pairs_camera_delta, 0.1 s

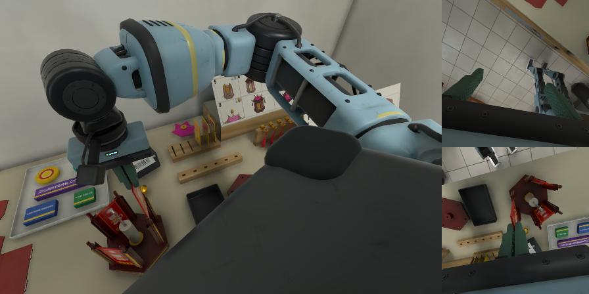R -178 68 400, -1 70 72, -91 30 -30, 2. L -434 326 30, -1 69 72, 71 -51 49, 110. Base. Head -45 46. Camera 1394, 0 -69 -72

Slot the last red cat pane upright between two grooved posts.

R: position x=+1 y=+6 z=+6 grip=-2 | L: position x=+0 y=+0 z=+0 | base forward=+0 left=+0 turn_left=+0.0
